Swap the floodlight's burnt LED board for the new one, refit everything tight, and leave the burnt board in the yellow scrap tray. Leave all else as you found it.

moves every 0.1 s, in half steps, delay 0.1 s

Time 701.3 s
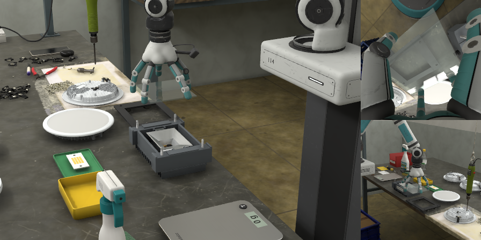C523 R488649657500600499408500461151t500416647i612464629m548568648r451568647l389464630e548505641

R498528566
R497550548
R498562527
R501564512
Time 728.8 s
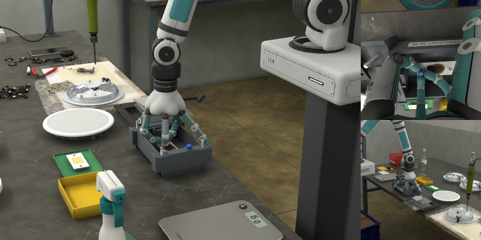C523 R492669611497600496445495417015t500484633i612464630m509513633r491513633l387463629e535514620

Rt500502500m499499500r501499500
Rt500501500r500499500
Rt500506496i498500502m496495496r503495496l503501502
Rt500513490i496501504m492489491r508490491l506502505
Rt500513489i494502505m492489490r508489490l506502505
Rt500511492i494502505m494492493r507491493l506502505
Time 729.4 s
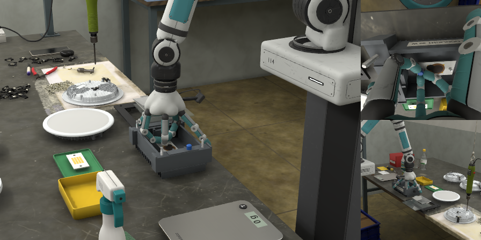C523 R491669611497600496445495417008t500488631i611464631m507510631r493510631l390464631e535514620

Rt500510493i494502505m495493494r506492494l506502505
Ri494502505r506493494l506502505
Rt500509493i494502504m495494495l506502504
Rt500508493i494502504m496494495r505493494l506502504
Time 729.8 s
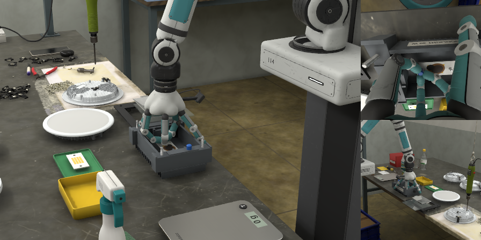C523 R491669611497600496445495417008t500488632i604466637m507509631r493509631l397466637e535514620

Rt500508494i495502504m496495496r505494495l506502504
Rt500507494i493502504r504494495l507502504
Ri495502503l507502504
Rt500508494i497501502r505493494l505502503
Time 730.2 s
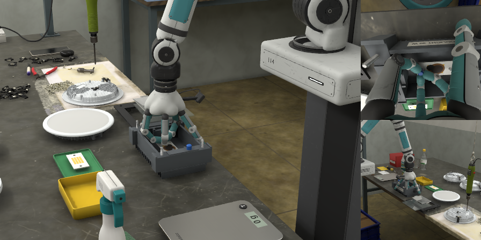C523 R491669611497600496445495417008t500488631i600467639m507510631r493510632l403468641e535514620

Rt500509493i496502502m496494495r506493493l504502502
Rt500510492m495493494r506492492
Rl502501501
Rt500515486i496502502m492488489r510487487l499499499
Rt500522477i495502502m488483481r514482479
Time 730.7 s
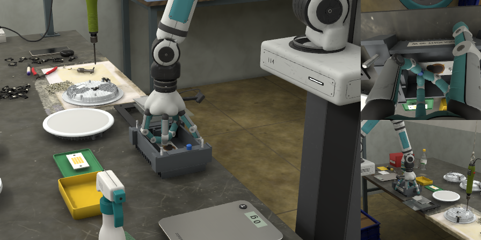C523 R491669611497600496445495417008t500488631i596468642m507510631r493510632l410471645e535514620

R502498500i495502503m488482481l499500500
R502494500t500523476i495502503m487482480r514481478l501500500
R502492500
R502490500r514480477
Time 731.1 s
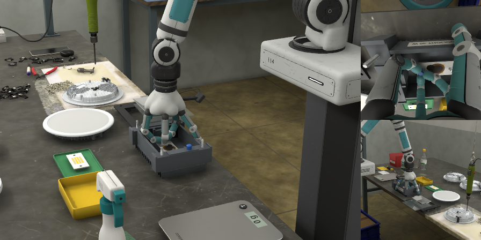C523 R491669611497600496445495417007t500489632i594469643m507509631r493510632l410471645e535514620

R502488500
R500492500
R500494500
hold
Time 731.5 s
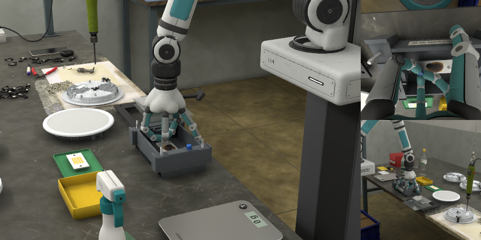C523 R491667610497600496445495417007t500489632i591469644m507509631r493510632l411471644e536513620

hold
hold
R500488502
R502478501
R502466501t500522477i498501501m487483481r513481478l501501501
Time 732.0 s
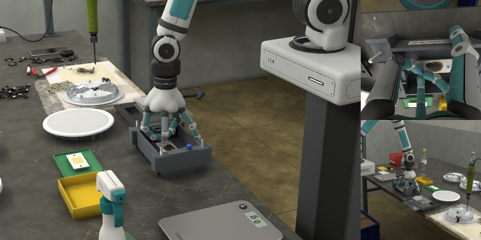C523 R491666610497600496445495417007t500489632i590470644m507509631r493510632l411471644e537512620

R503460503t500519481i497502501m489485485r512483482l502501502
R502458508t500517484m490487488r510485485l502501501
R499464515501500498500i499501500l501500500
R498476525
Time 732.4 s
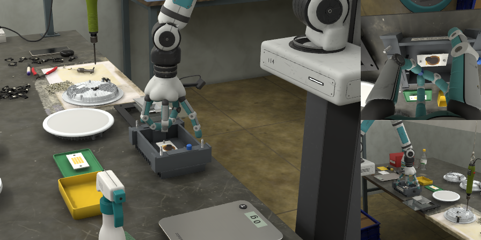C523 R492658611497600496445495417007t500489632i587472646m507509631r493510632l412471646e543507622

R497488538502500500500
R497496548504500499500
R496500550503500497500i501499500m490488488l499500500
R498506542503500497500
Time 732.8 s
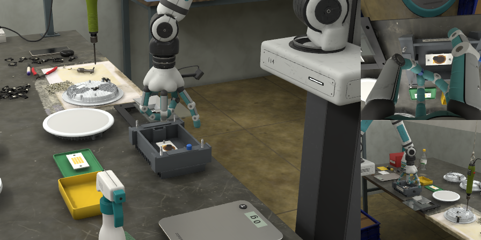C523 R491655617498600497445497417007t500489632i588472645m507509631r493510632l412471645e545506625

R499510531
R500518516502500500500
R499522506502500500500
R500518500
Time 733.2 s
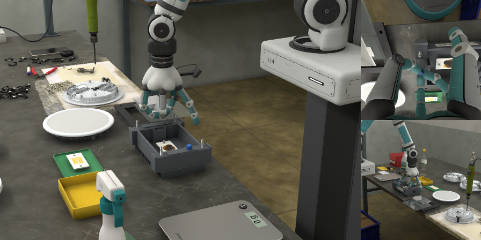C523 R490658625500600499445500417007t500489632i589471645m507509631r493510632l411471645e542508628

R502512500
hold
R502500501
Rr510485484
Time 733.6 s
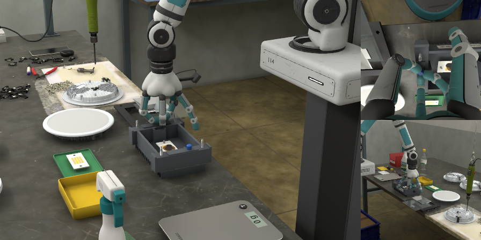C523 R490661625500600500445500417007t500489632i589471645m507509631r493510632l411471645e540509627

hold
Rt500514487m492490491r508487488
Rt500505496m497496497r503495496
Rt500499500m500500501r500500501
Rm500501500r500501500
Rt500499500m500501500r500501500
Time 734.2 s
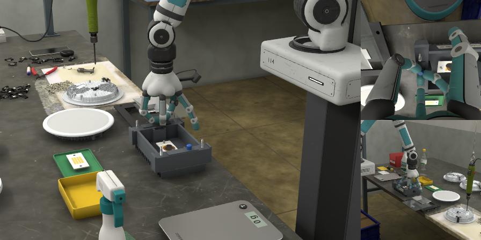C523 R490661625500600500445500417008t500487632i589471645m507510632r493510632l411471645e540509627

Rm501501499r499501499
Rt500497499m502502499r498503499
Rt500496499m502503499r498504499
Rm502503500r498503500
